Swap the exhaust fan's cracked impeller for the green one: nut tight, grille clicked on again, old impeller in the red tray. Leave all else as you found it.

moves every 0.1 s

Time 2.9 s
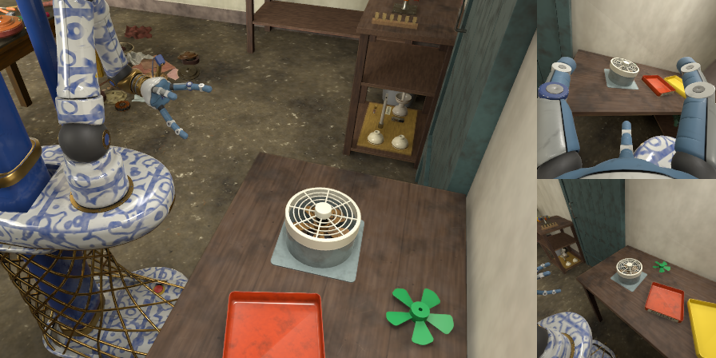C541 R449658503583506445445520419142t500418647i571541647m429541647e396580504

hold
R500497500
R500491500e500491500
R500483500e500483501
R500477500e500478499
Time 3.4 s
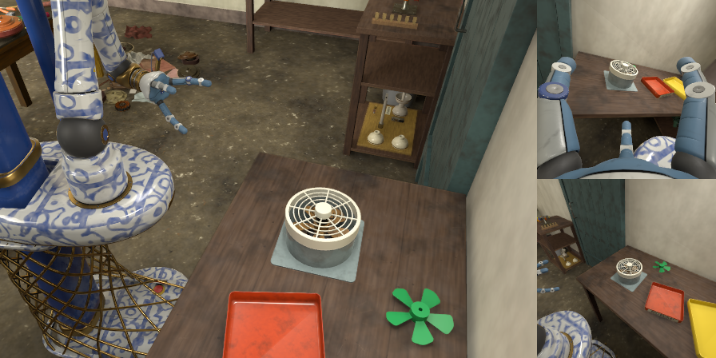C541 R449652503583506445445520419142t500418647i571541647m429541647e396576503

R500475499e500477495
R500476499e500478496
R500479500e500480500
R500480500e500480501
R500480500e500480501
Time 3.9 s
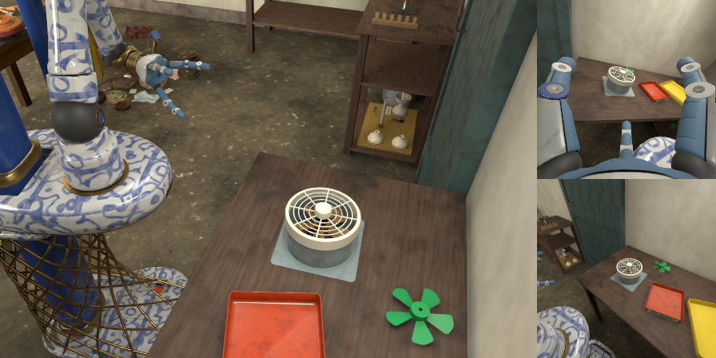C541 R449640503583506445445520419142t500418647i571541647m429541647e396565502

R500482500e500481503
R500487500e500484508
hold
hold
hold
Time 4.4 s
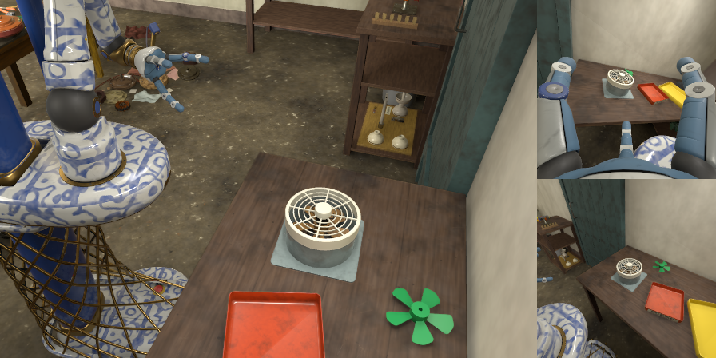C541 R449636503583506445445520419142t500418647i571541647m429541647e396558504

hold
hold
hold
R501501499502501500500
R503503497506503500500
R505506494512505499500
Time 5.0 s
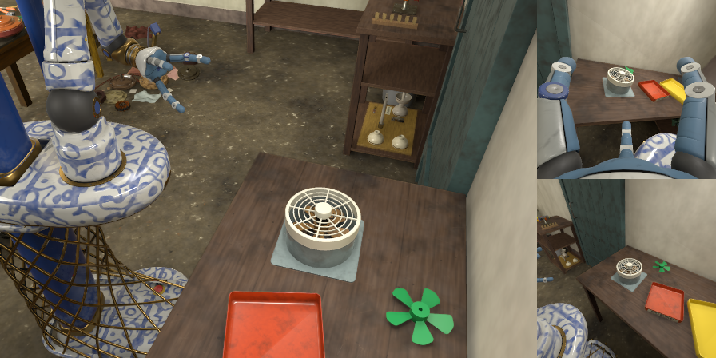C541 R450637503582508443443523421142t500418647i571541647m429541647e396558503

R506510492518507498500
R507513490523510496500
R509516489528514495500e512495487
R510518488533517494500e514494483
R510520489537521491500e512493481
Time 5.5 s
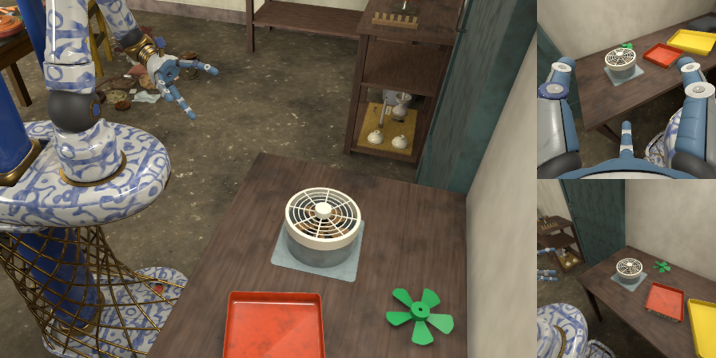C541 R454646496568534435432562460142t500418647i571541647m429541647e401556498

R510520491541525489500e510492479
R511520493544530486500e509492475
R513519495547535484500e507492473
R515516499549540481500e504492471
R518512502549545480500e501493471
